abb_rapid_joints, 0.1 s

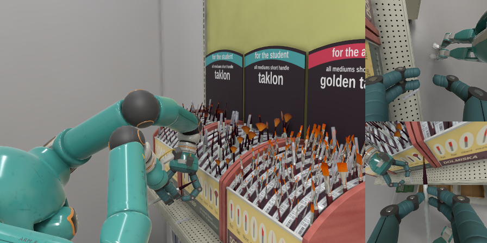R joints 92 34 -39 121 73 -80 163, 394 115 197, 25 70 -67, 54 -68 -50, 3, tips 0 -10 145, 12 9 146, -12 10 146. L joints 142 7 126 111 -117 -93 -60, 382 317 101, -13 -36 -92, -94 -24 23, 20, tips 0 20 130, 12 -18 131, -12 -18 131. Torso joints 447. Camera 564 -833 520, -14 98 -15, 99 14 -2
T_ROB_R: MoveAbsJ [91.7,34.0,-38.7,121.3,72.5,-80.1,162.6], vmax, fine, tool0;
T_ROB_R: g_MoveTo 2.9;
T_ROB_R: Set_thumb [0.0,-10.4,144.9];
T_ROB_R: Set_index [11.5,9.4,146.1];
T_ROB_R: Set_middle [-11.5,9.9,146.3];
T_ROB_L: MoveAbsJ [141.7,7.2,126.2,110.9,-117.2,-93.2,-60.2], vmax, fine, tool0;
T_ROB_L: g_MoveTo 20.0;
T_ROB_L: Set_thumb [0.0,19.5,129.6];
T_ROB_L: Set_index [11.5,-17.6,130.9];
T_ROB_L: Set_middle [-11.5,-17.6,130.8];
Set_torso [447.3];

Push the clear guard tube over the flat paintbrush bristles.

T_ROB_R: MoveAbsJ [91.6,34.0,-38.8,121.3,72.5,-80.1,162.5], vmax, fine, tool0;
T_ROB_R: g_MoveTo 0.0;
T_ROB_R: Set_thumb [0.0,4.4,137.2];
T_ROB_R: Set_index [11.5,-3.4,140.2];
T_ROB_R: Set_middle [-11.5,-3.8,140.4];
T_ROB_L: MoveAbsJ [141.2,7.1,126.9,111.6,-117.5,-88.8,-69.3], vmax, fine, tool0;
T_ROB_L: g_MoveTo 19.9;
T_ROB_L: Set_thumb [0.0,19.4,129.6];
T_ROB_L: Set_index [11.5,-17.8,130.8];
T_ROB_L: Set_middle [-11.5,-17.4,130.8];
